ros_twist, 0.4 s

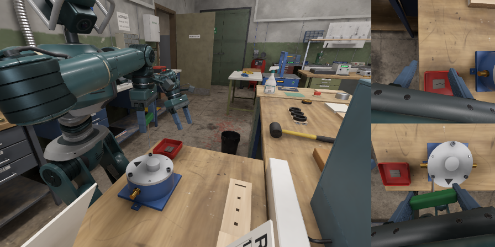R 336 -123 211, 1 -1 -100, 4 -100 1, 79. L 429 65 133, 37 -17 -91, -41 -91 1, 66. Base. Camera 545 -623 443, -15 90 -40, 99 16 0

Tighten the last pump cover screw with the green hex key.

right_twist: {linear: {x: 0.036, y: -0.031, z: 0.021}, angular: {x: -0.01, y: 0.02, z: 1.93}}
right_gripper: {position: 0.070}
left_twist: {linear: {x: 0.000, y: 0.000, z: 0.000}, angular: {x: 0.00, y: 0.00, z: 0.00}}
left_gripper: {position: 0.066}
cmd_vel: {linear: {x: 0.000, y: 0.000}, angular: {z: 0.000}}
